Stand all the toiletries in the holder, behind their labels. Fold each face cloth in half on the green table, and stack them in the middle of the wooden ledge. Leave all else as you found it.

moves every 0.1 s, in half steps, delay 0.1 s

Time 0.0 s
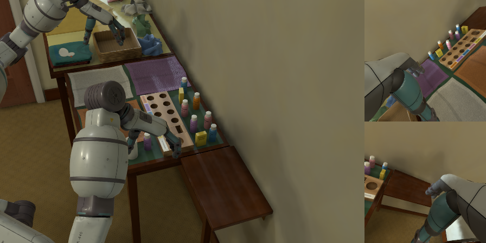C542 R484724463500600500600500504119t521486652i530630654m506630655e444732367 L427725615499600500400499496119t521513652i530370654m506370654e322748631

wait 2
R500502500 L500502500
Re495496497 Le495498497
Re493492495 Le493496495
Re491488494 Le493492493
Re488490492 Le492494491
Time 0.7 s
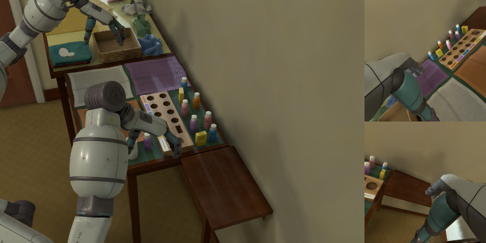C542 R484724463500600500600500504119t521486652i530630654m506630655e443731366 L427725615499600500400499496119t521513652i530370654m506370654e321747630

Re486488492 Le490492492
R500502500e486486490 Le488492490
Re484486491 L500502500e488490488
Re484482491 Le487488486
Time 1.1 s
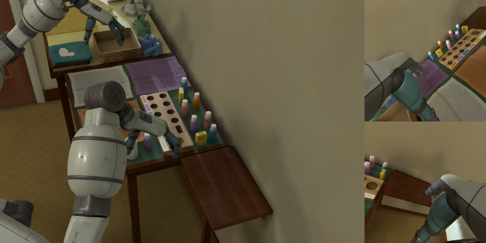C542 R484724463499600500600501504119t521486652i530630654m506630655e441729365 L427725615499600500400499496119t521513652i530370654m506370654e319746629

R500502500e482480489 Le485488487
Re482480489 Le485486487
Re482480489 Le485486485
Re482478489 Le485486485
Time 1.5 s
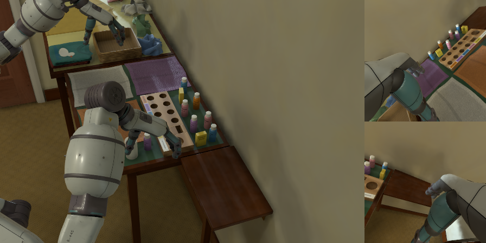C542 R484725463499600500600501504119t521486652i530630654m506630655e436724362 L427725615499600500400499496119t521513652i530370654m506370654e316743626

R500502500e482478489 L500502500e487486484
Re482478491 Le487486484
Re482478491 Le486484482
Re480476492 Le484484483
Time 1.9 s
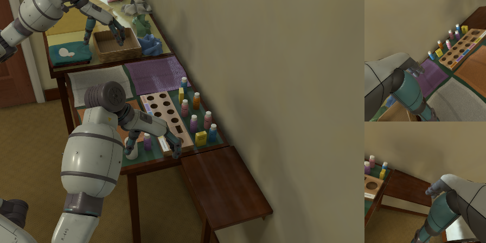C542 R484725463500600500600500504119t521486652i530630654m506630655e433719361 L427726615499600500400499496119t521513652i530370654m506370654e313740623

Re480474492 Le484482483
Re480472490 Le484482483
Re480472490 Le486482482
Re480472492 Le486482480
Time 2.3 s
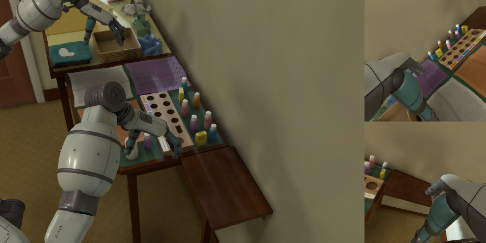C542 R484725463500600500600500504119t521486652i530630654m506630655e429714359 L427726615499600500400499496119t521513652i530370654m506370654e310736619

Re478470492 Le486480480
Re478466492 L500500500e486480480
R500500500e478466492 Le486478480
Re478464492 L500500500e486480480
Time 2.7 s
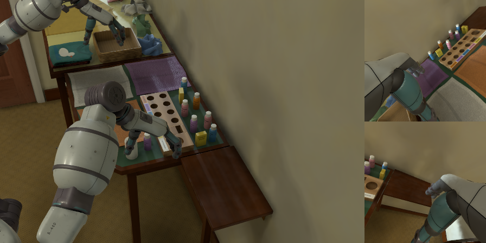C542 R484725463499600500600501504119t521486652i530630654m506630655e425707357 L427726615499600500400499496119t521513652i530370654m506370654e307732615

R500498500e481470496 Le488482482
Re485476497 L500498500e491486487
Re489484498 Le494490491
R500498500
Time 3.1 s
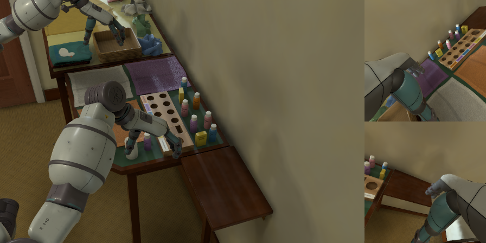C542 R484725463499600500600501504119t521486652i530630654m506630655e422703357 L427726615499600500400499496119t521513652i530370654m506370654e306729613

Re494490499 L500496500e497494494
R500496500
hold
hold
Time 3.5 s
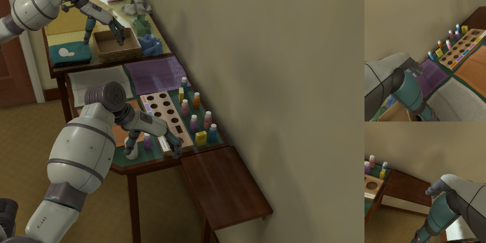C542 R485724463500600500600500504119t521486652i530630654m506630655e421701356 L427725615499600500400499496119t521513652i530370654m506370654e305728612

L500498500
hold
hold
R500498498
R499498494 L503500495 B500501502
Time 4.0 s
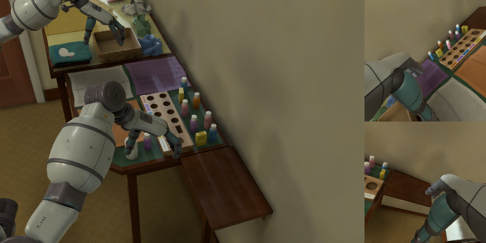C542 R484724463500600500600500504119t521486652i530630654m506630655e421701356 L427725615499600500400499496119t521513652i530370654m506370654e305728612

R497500484500502500500 L508500488500502500500 B501502504
R495500474500504500500 L513500481 B502503507
R496500466500504500500 L517498474500504500500 B503505510
R494500458500504500500 L522500465500506500500 B503506513
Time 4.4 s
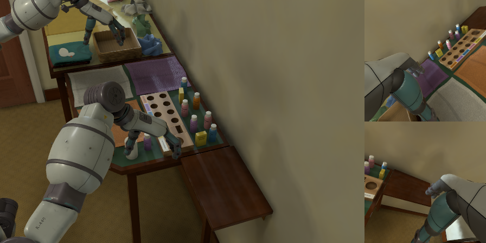C542 R484724462500600500600500504119t521486652i530630654m506630655e421701356 L427725615499600500400499496119t521513652i530370654m506370654e305728614

R492498449500506500500 L525498461500506500500 B504507516
R491498441500508500500e473488452 L526500456500508500500 B505508518
R489498433500508500500e468486447 L529498450500508500500 B505510520
R488502429500508500500e462486442 L534500445500508498500 B505511521
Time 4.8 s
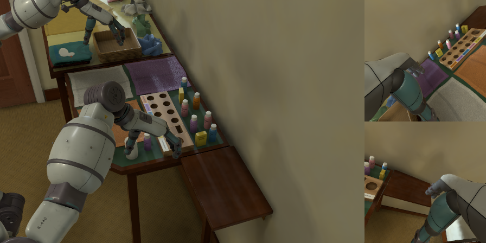C542 R484724462500600500600500504119t521486652i530630654m506630655e422700355 L427725615499600501400499496119t521513652i530370654m506370654e304727617

R486500425500510500500 L535500440500508498500 B505511523
R485498421498510500500 L537500438498510498500 B506511524
R486498417500510500500 L539500436498510500500 B506511525
R486500415500510502500 L539500436500510500500 B507512525
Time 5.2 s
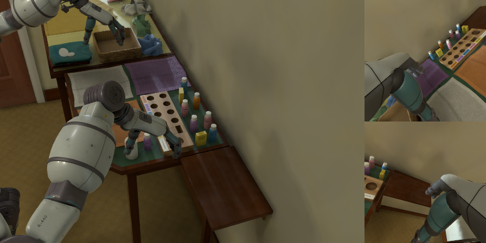C542 R484724463500600500600500504119t521486652i530630654m506630655e423698354 L427725615499600500400499496119t521513652i530370654m506370654e303725623

R486500415500510502500e450474432 L539500436500510500500 B506512525
R487498419498510500500e453468434 L537498438500510500500 B506512525
R485500421498510500500 L535500440498510500500e547504503 B506511524
R485498423500510500500 L533498441498510498500 B506511523
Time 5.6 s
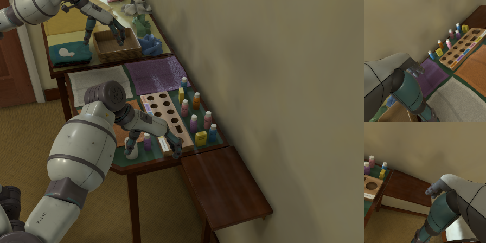C542 R485724463500600500600500504119t521486652i530630654m506630655e423693353 L427725616499600501400499496119t521513652i530370654m506370654e303723630

R488500427500508500500 L534502443498510498500 B505510521
R492500434500508500500 L531500449500508500500 B505509520
R489498443500506500500 L526500454500506500500 B505508518
R490500449500506502500 L523498461500506500500 B504507516
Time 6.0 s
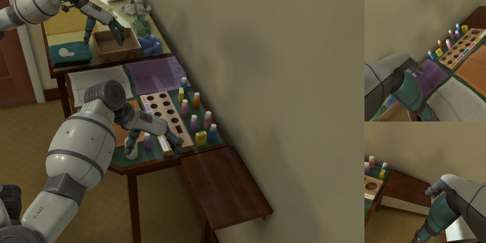C542 R485724463500600500600500504119t521486652i530630654m506630655e423686352 L427725616499600500400499495119t521513652i530370654m506370654e304724635

R494500456500506502500 L520500468 B503506513
R496500466 L516498475500504500500 B502505510
R495500476500502500500 L511500482 B502504507
R497500486 L506500491 B501502504
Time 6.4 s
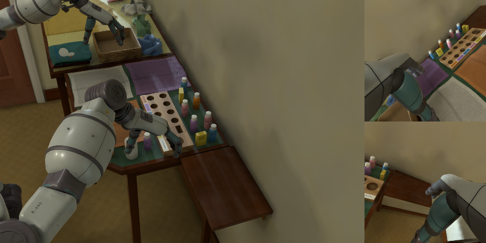C542 R485724463499600500600501504119t521486652i530630654m506630655e422683352 L427725616499600500400499495119t521513652i530370654m506370654e305725637

hold
R502500498 L502500498
hold
hold
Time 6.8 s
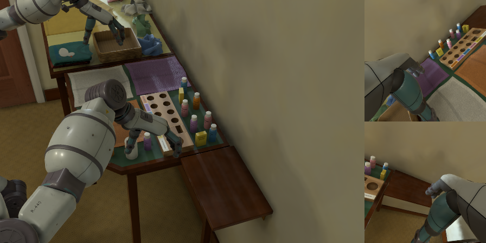C542 R485724463499600500600501504119t521486652i530630654m506630655e422682352 L427725616499600500400499495119t521513652i530370654m506370654e305725637

hold
L507502497t500499500i500501500m500501500
L515502491500498500500t500496501i500504501m500505500
L529504482t500493501i500507501m500508500
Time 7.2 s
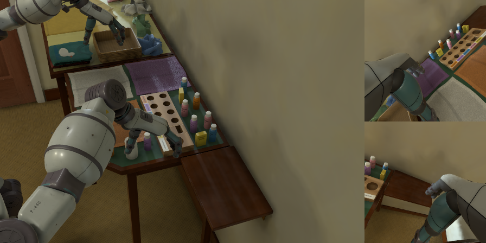C542 R485724463499600500600501504119t521486652i530630654m506630655e422682352 L428725615499600500400499495119t521513652i530371654m506370654e305726637

L540506476500496500500t500490501i500509501m500510500
L553510468500494500500t500489500i500510500m500511500
L560510462500494500500t500489500i500510500m500511500
L564510459500494498500t500489500i500510500m500511500
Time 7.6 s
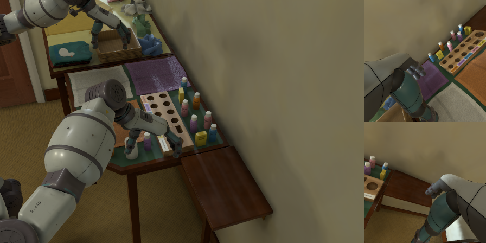C542 R485724463499600500600501504119t521486652i530630654m506630655e422682352 L438727609498600500400498491094t522499653i530385655m506384654e318729635

L564508459500494498500t500489500i500511500m500511500
L564510459502494498500t500489500i500511500m500511500
L564510461502494500500t500489500i500510500m500511500
L564510459500494498500t500489500i500510500m500511500
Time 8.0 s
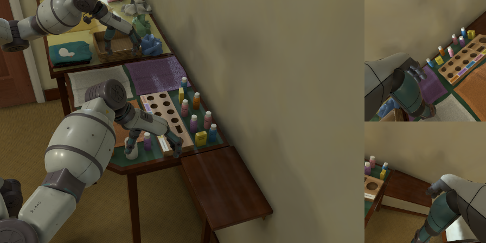C542 R485724463499600500600501504119t521486652i530630654m506630655e423682352 L449729602499600500401499487071t522488653i530396655m506396654e329732631

L566510461500494498500t500490500i500511500m500511500
L564512459500494498500t500491500i500506500m500505500
L564510459502492498500t500498500i500505500m500505500
L564510459502492498500t500498500i500504500m500503500
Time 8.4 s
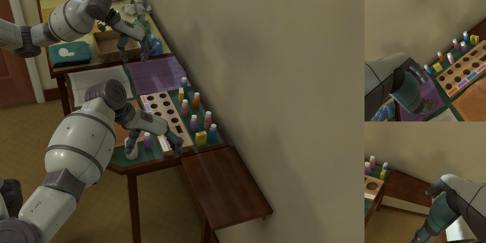C542 R485724463499600500600501504119t521486652i530630654m506630655e422682352 L464731593499600500402499482048t522476653i530407655m506407654e346735623

L564510459500494500500t500497500m500503500
L564510461500494500500t500495499i500505499
L564510461500494498500t499500500i500501500
L564510459502494498500t500499500i500501500m500501500
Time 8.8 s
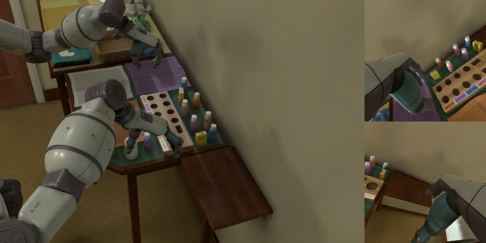C542 R485724463499600500600501504119t521486652i530630654m506630655e422682352 L475733586499600500402499478041t522473653i530412654m506410654e356736618

L564510459502494498500i500498500
L564510459500494498500
L564512459500494498500
L564514461500492498500
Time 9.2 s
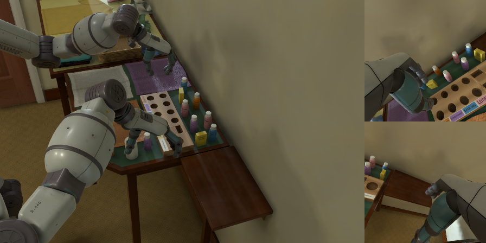C542 R485724463499600500600501504119t521486652i530630654m506630655e422682352 L489735577499600500404499474042t521473653i530411654m506411654e371736607

L564516463502490498500
L563524466502490498500
L561530468
L556542475500496498500
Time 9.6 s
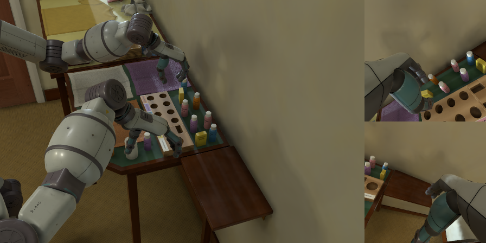C542 R485724463499600500600501504119t521486652i530630654m506630655e422682352 L502740570499600500405499468042t521473653i530410654m506411654e381736599

L552548484
L541552490
L530548496
L516536501
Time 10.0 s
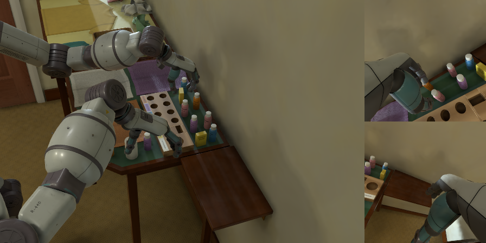C542 R485724463499600500600501504119t521486652i530630654m506630655e422682352 L510748567499600500406499467042t521473653i530410654m506411654e384736594

L509526502
hold
hold
L500500500
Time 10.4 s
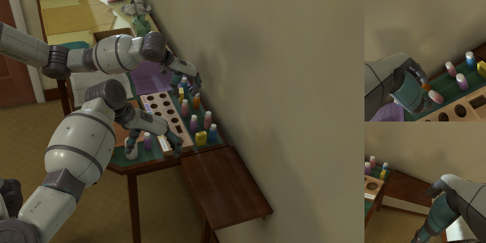C542 R485724463499600500600501504119t521486652i530630654m506630655e422682352 L512752567500600500406500467042t521473653i530410654m506411654e384737593

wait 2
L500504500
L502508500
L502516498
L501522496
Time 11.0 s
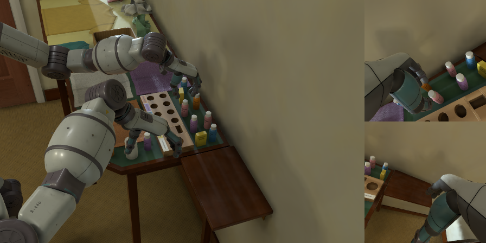C542 R485724463499600500600501504119t521486652i530630654m506630655e422682352 L512753567500600500406500467042t521473653i530410654m506411654e383737592

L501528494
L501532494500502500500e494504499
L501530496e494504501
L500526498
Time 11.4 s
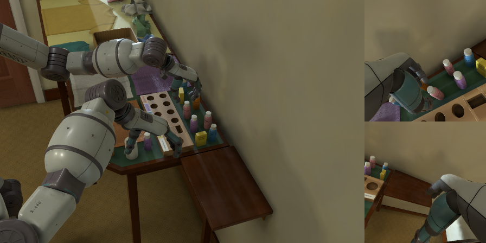C542 R485724463499600500600501504119t521486652i530630654m506630655e422682352 L512759566500600500405500468042t521473653i530410654m506411654e382738592

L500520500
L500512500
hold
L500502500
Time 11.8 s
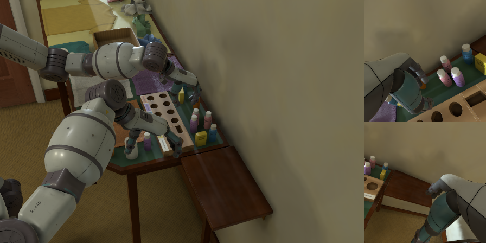C542 R485724463499600500600501504119t521486652i530630654m506630655e422682352 L512762566500600500405500468042t521473653i530410654m506411654e381739591

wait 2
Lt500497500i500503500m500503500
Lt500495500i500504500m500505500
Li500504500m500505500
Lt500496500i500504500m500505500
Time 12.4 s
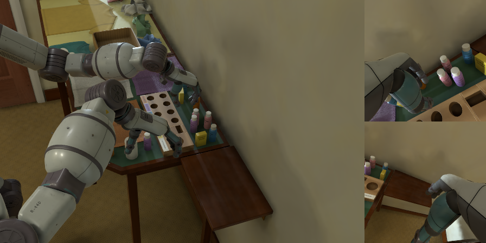C542 R485724463499600500600501504119t521486652i530630654m506630655e422682352 L512763566500600500405500468037t522471653i530413654m506414654e381740591

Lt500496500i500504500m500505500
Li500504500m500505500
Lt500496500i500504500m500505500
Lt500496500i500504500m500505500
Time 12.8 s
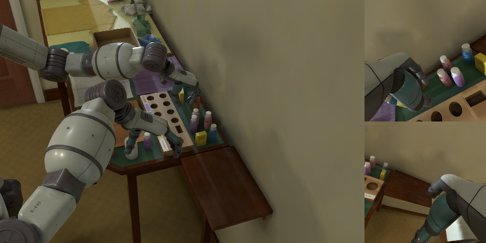C542 R485724463499600500600501504119t521486652i530630654m506630655e422682352 L512763566500600500405500468026t522466653i530418654m506421654e381740591

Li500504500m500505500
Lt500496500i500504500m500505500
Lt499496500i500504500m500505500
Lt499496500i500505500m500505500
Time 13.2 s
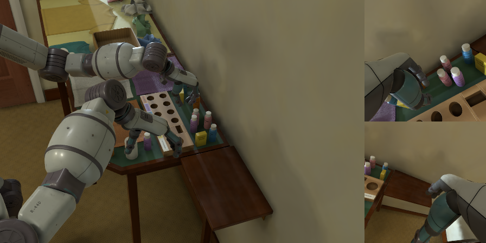C542 R485724463499600500600501504119t521486652i530630654m506630655e422682352 L512763566500600500405500468016t522461653i530423654m506427655e381740591

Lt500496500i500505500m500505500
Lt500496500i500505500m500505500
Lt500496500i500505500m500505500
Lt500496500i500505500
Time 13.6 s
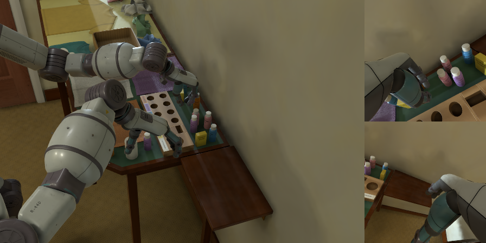C542 R485724463499600500600501504119t521486652i530630654m506630655e422682352 L512763566500600500405500468005t521456653i529429655m506433655e381740591

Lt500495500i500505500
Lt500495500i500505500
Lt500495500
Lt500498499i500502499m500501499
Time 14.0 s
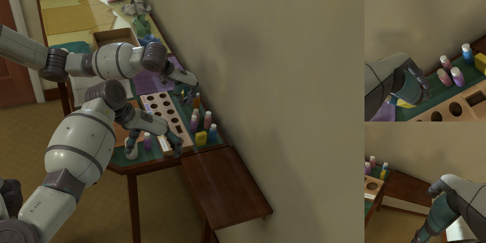C542 R485724463499600500600501504119t521486652i530630654m506630655e422682352 L512763566500600500405500468000t522452653i529434655m506435655e381740591

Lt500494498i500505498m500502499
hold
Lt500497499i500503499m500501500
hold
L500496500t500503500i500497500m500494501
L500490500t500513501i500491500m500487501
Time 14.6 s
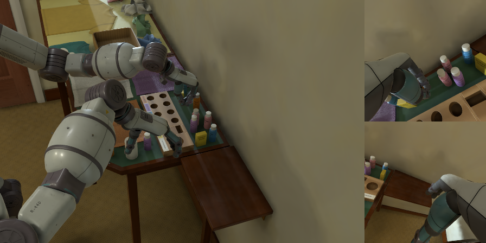C542 R485724463499600500600501504119t521486652i530630654m506630655e422682352 L512762566500600500405500468000t521451653i530435654m506436654e381740591

L500480500t501518501i500481501m500481501
L500474500t500518500i500484500m500487499
L502466500500498500500i500486500m500487500
L503464495m500493500
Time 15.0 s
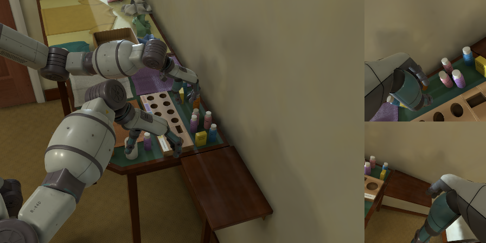C542 R485724463499600500600501504119t521486652i530630654m506630655e422682352 L512758566500600500405500467031t521469653i530417655m506418654e383738592

L508468488500496502500
L513476481500492502500
L520484476500488500500
L523492473500488500500
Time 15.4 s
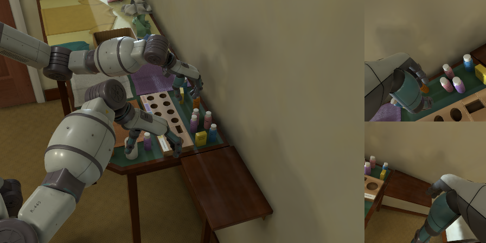C542 R485724463499600500600501504119t521486652i530630654m506630655e422682352 L515752563500600500407500463038t521471653i530413655m506413655e387736589

L523498471500488500500
L523500471500486500500
L523500469500486500500
L523502471502486500500
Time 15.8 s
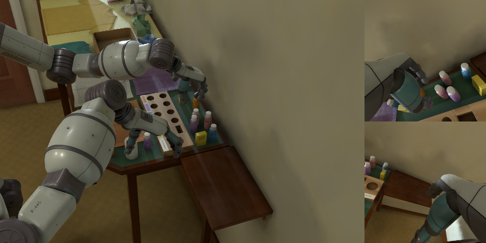C542 R485724463499600500600501504119t521486652i530630654m506630655e422682352 L519752557500600499411499454038t521471653i530413655m506413655e393735582

L521510474502488500500e521490474
L518520476500490500500e514496479
L512530488
L505534495
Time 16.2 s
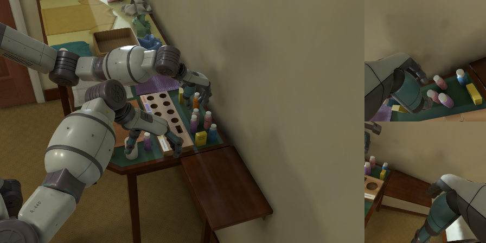C542 R485724463499600500600501504119t521486652i530630654m506630655e422682352 L523754552500600500414499448038t521471653i530413655m506413655e396734578

L500534500
L500530498
L500524498
L500516500
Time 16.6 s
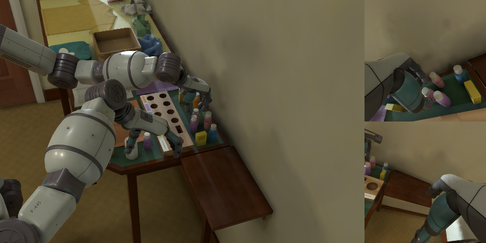C542 R485724463499600500600501504119t521486652i530630654m506630655e422682352 L523762552499600500414499448038t521471653i530413655m506413655e394736576

hold
hold
hold
Lt500498500i500502500m500502500
Lt500494500i500505500m500506500
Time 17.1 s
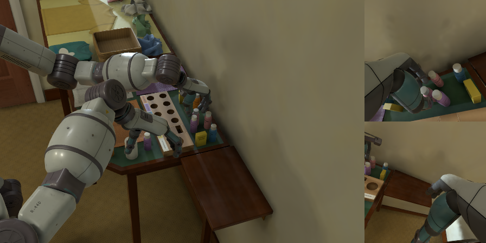C542 R485724463499600500600501504119t521486652i530630654m506630655e422682352 L523762552500600500414499448038t521471653i530413655m506413655e394736576

Lt500491500i500508500m500509500
Lt500490500i500510500m500505500
Lt500497500i500505500m500506500
Lt500497500i500504500m500504500
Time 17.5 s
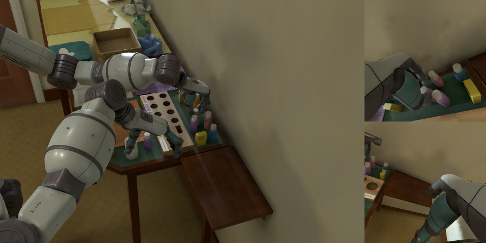C542 R485724463499600500600501504119t521486652i530630654m506630655e422682352 L523762552500600500414500448019t521461653i530423655m506421655e394736576

Lt500501500m500501500
Lt501496499i500504499m500501499
Lt500499500i500501500m500501500
Lt500498500i500502500m500502500
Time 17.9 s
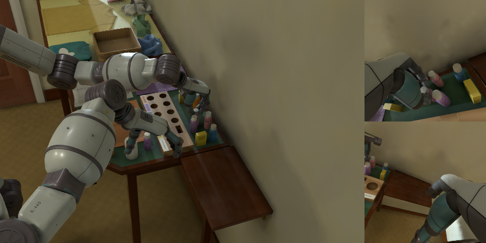C542 R485724463499600500600501504119t521486652i530630654m506630655e422682352 L523762552500600500414500448016t522460653i530425654m506423654e394736576

Lt500495499i500504499m500502499
Lt500496499i500503499
Li500503499m500502499
Lm500502500
Lt501496499i500504499
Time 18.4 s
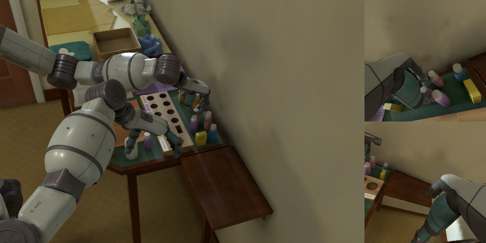C542 R485724463499600500600501504119t521486652i530630654m506630655e422682352 L523762552500600500414500448014t521459653i530426654m506425654e394736576

hold
Li500503499
Lm500501500
L500498500t500497500i500502500
L500494500t500498500
L500488500
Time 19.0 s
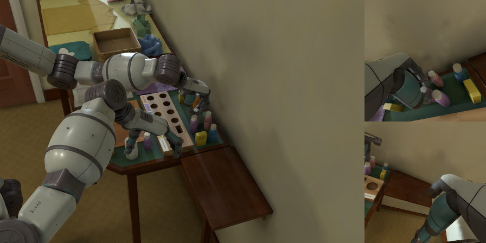C542 R485724463499600500600501504119t521486652i530630654m506630655e422682352 L523762552500600500414500448013t521460653i530426654m506426654e394736576

L500480498t500496499i500503499m500502499
L500472498t500497499
L500466500502500500500i500502500m500501500
L500466500t501498500
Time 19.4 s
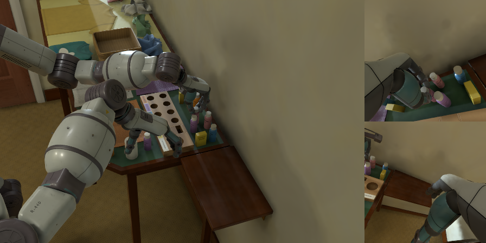C542 R485724463499600500600501504119t521486652i530630654m506630655e422682352 L523759552500600500414500448013t521460653i530427655m506426654e395735576

L500470500i499501500
L500476500t501499500
L500482500
L500490500
